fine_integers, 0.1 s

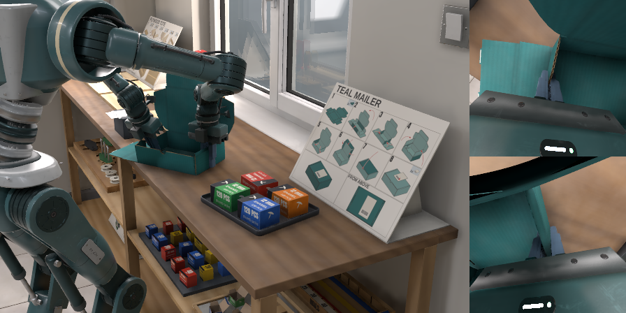R 466 -201 18, -1 -1 -100, 7 -100 1, 12. L 469 18 18, 44 -1 -90, -1 -100 1, 2. Base. Camera -820 -1225 669, 76 55 -36, 58 -81 -1
46626,-20066,1840,31286,1124,-141,1223,46875,1751,1799,30497,-46,6991,212,0,0,0

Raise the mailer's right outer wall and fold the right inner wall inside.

46649,-20168,1745,31202,1123,-214,643,46650,2044,701,30639,-89,6867,0,6,19,5
